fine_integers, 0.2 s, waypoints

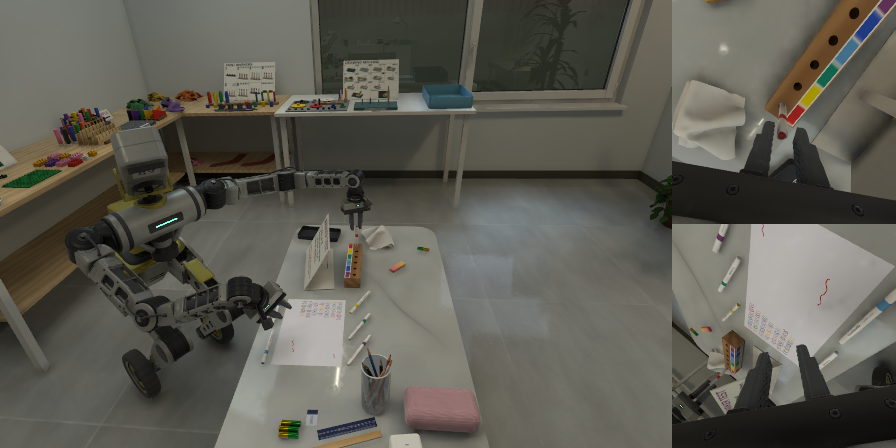R 539 81 142, -2 63 -78, -29 -75 -60, 29. L 410 616 142, 1 0 -100, -54 -84 0, 22. Base. Camera 1241 -480 919, -57 66 -49, 77 63 -4
53900,8089,14215,-24413,3539,1464,2875,40977,61568,14227,30144,-8835,136,2243,0,0,0

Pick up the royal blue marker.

53476,10479,14954,-24857,4327,1656,3275,41256,59223,17324,29603,-9809,1121,2843,-10,6,-1
